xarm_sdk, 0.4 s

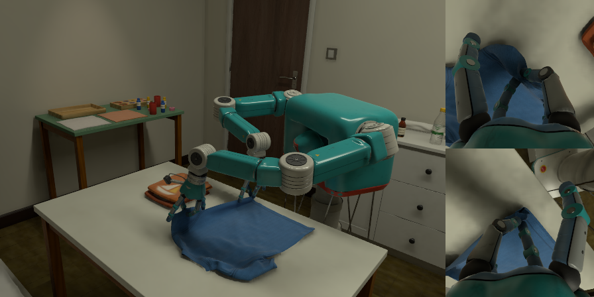R 332 -17 41, 3 -4 -100, -50 87 -5, 0, tips 0 -6 124, 75 0 122, 0 5 127, -75 0 122. L 615 96 62, 21 -13 -97, 46 -86 22, 1, tips 0 9 121, 75 0 122, 0 -5 119, -75 0 122. Base. Camera 844 1116 655, -30 -89 -33, -95 31 3
right.set_servo_cartesian([332.4, -17.0, 40.9, -177.3, 0.4, -150.3])
right.set_gripper_position(0)
right.move_thumb(0.0, -6.3, 124.0)
right.move_index(74.8, 0.0, 121.6)
right.move_middle(0.0, 4.9, 127.4)
right.move_ring(-74.9, 0.0, 122.2)
left.set_servo_cartesian([615.3, 96.0, 62.2, 167.4, -6.6, 29.6])
left.set_gripper_position(8)
left.move_thumb(0.0, 9.1, 121.1)
left.move_index(75.2, 0.0, 122.0)
left.move_middle(0.0, -5.5, 118.8)
left.move_ring(-75.5, 0.0, 121.8)
base.move(0.0, 0.0, 0.0)

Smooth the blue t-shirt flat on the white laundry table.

right.set_servo_cartesian([327.4, -4.5, 44.1, -174.9, 0.4, -150.6])
right.move_thumb(0.0, 17.2, 107.6)
right.move_index(75.5, 0.0, 121.7)
right.move_middle(0.0, -33.3, 99.2)
right.move_ring(-75.2, 0.0, 121.7)
left.set_servo_cartesian([605.0, 115.5, 66.8, 167.8, -5.0, 28.3])
left.set_gripper_position(0)
left.move_thumb(0.0, -4.4, 112.5)
left.move_index(74.8, 0.0, 122.2)
left.move_middle(0.0, 10.7, 107.9)
left.move_ring(-76.3, 0.0, 121.7)
